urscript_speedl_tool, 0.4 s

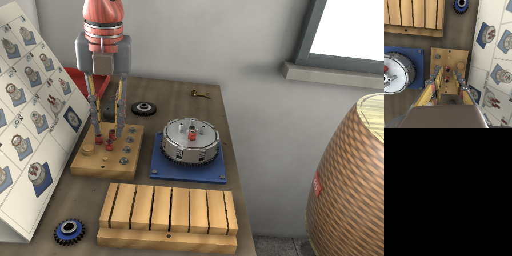R -132 346 516, 0 100 0, -99 0 -15, 28. Base. Camera 1256, 6 55 84, 99 -12 0

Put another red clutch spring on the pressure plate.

speedl(in_tool([0.001, 0.001, 0.007, 0.01, 0.00, 0.04]), a=5)
rq_move(202)
set_base([0.000, 0.000, 0.000])
